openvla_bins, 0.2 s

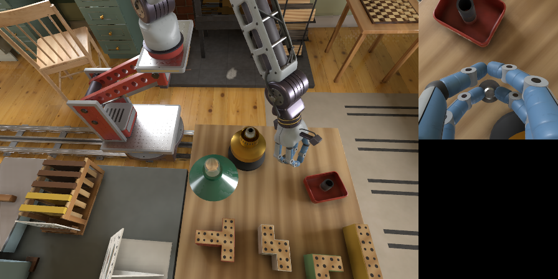R 264 60 669, 31 72 62, -76 58 -29, 0, tips 18 -7 146, 18 6 146, -18 16 146, -18 -13 146. Base. Camera 702, -6 -51 -86

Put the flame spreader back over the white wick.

121 110 99 128 128 128 0 128 128 128 128 128 128 128 128 128 128 128 128 128 128 128
